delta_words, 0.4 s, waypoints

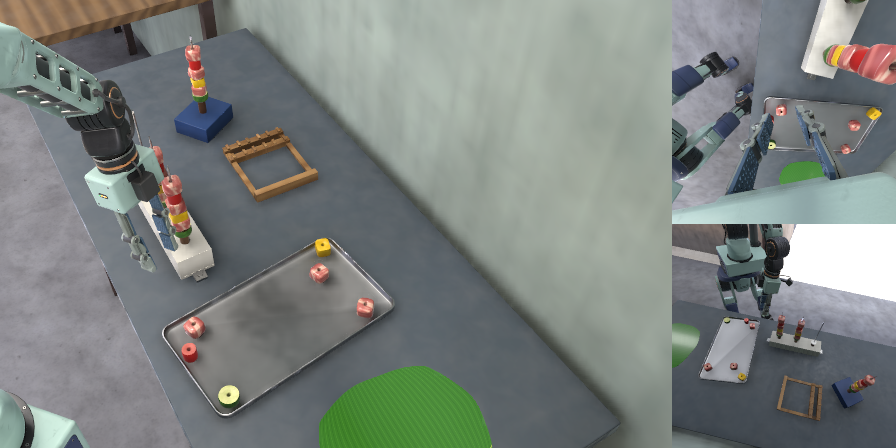R -294 871 753, 15 98 -10, 51 1 86, 43. Base. Camera 1042, 0 73 68, 100 -1 0

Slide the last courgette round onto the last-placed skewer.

R right 47 down 33 near 66 tipnear 4 cw 25 tipright 3 B500500500
